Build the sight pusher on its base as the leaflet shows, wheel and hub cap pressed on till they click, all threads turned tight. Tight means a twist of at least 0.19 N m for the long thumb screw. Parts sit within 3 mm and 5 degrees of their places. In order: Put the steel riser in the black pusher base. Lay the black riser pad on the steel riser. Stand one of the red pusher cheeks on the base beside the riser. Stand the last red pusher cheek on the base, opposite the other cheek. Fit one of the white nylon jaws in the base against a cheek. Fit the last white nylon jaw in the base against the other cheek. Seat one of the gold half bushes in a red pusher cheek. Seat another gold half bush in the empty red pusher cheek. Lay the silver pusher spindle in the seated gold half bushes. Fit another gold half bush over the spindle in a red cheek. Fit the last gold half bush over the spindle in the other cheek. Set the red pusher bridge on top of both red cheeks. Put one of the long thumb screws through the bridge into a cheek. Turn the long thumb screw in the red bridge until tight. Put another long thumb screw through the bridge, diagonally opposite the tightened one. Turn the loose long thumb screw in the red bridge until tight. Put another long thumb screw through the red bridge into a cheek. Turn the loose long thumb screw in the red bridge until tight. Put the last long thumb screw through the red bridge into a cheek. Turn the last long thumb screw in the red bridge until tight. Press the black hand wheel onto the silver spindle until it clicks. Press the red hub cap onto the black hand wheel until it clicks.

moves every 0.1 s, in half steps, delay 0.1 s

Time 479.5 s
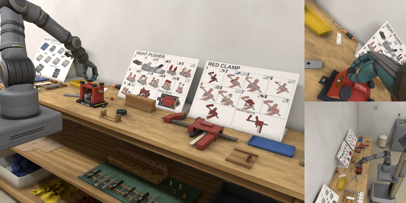C516 R421574590498600500577502564017t513525604i520555605m505554605e363492514

R504496501499624498500
R504498501499626498500
R504498499498626499500
R502498499498626499500e542588585
R502498499498626499500
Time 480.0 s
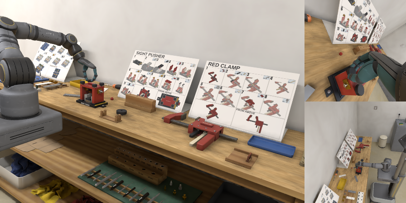C516 R421574590500600502597501476017t512524604i520554605m505554605e347516532

R502498499498626501500
R502498499498626501500
R502498499498606501500
R503498497498564501500
hold
